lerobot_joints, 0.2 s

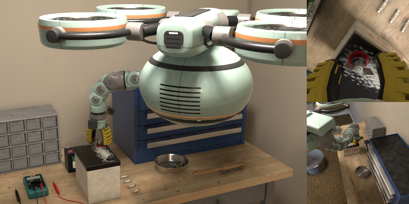R joints -55 24 -26 1 -13 -28 107, 215 454 1082, 0 0 -100, -2 -100 0, 48. Torso joints 852. Camera -1219 -326 1754, 89 34 -30, 35 -93 0
{"j1.pos": -54.6, "j2.pos": 24.5, "j3.pos": -25.5, "j4.pos": 1.2, "j5.pos": -12.8, "j6.pos": -28.2, "j7.pos": 106.9, "grip.pos": 55, "t1.pos": 852.0}

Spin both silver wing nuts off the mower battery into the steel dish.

{"j1.pos": -57.5, "j2.pos": 21.2, "j3.pos": -24.0, "j4.pos": 5.5, "j5.pos": -19.1, "j6.pos": -31.3, "j7.pos": 131.9, "grip.pos": 53, "t1.pos": 851.9}
